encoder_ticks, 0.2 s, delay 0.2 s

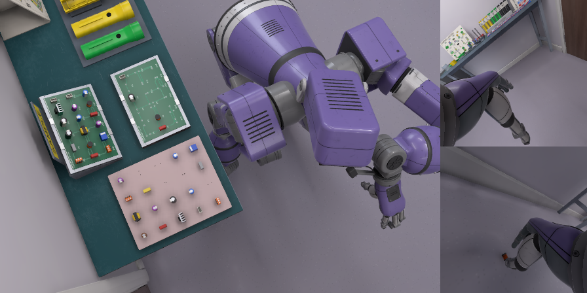R joints 20 0 10 60 -32 -61 147, 100 -327 46, -3 -3 -100, -70 -71 4, 15, tips 15 26 125, 15 68 126, 7 44 74, -10 40 66. L joints 145 25 -64 126 74 -115 92, 502 19 743, 0 1 -100, -100 0 0, 96, tips 15 12 123, 21 -106 124, 4 -106 125, -13 -107 122. Torso joints 22. Base. Camera 422 -422 2048, -18 10 -98, 43 90 2
2277,2045,2160,2730,1689,1354,3725,15,15,26,125,15,68,126,7,44,74,-10,40,66,3696,2327,1322,3484,2891,734,3090,96,15,12,123,21,-106,124,4,-106,125,-13,-107,122,22,0,0,2048

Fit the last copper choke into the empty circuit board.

2345,2058,2255,2693,1887,1244,3815,15,15,26,125,15,68,126,6,44,74,-10,40,66,3696,2327,1322,3483,2892,734,3090,96,15,12,123,21,-106,124,4,-106,125,-13,-107,122,22,0,0,2048
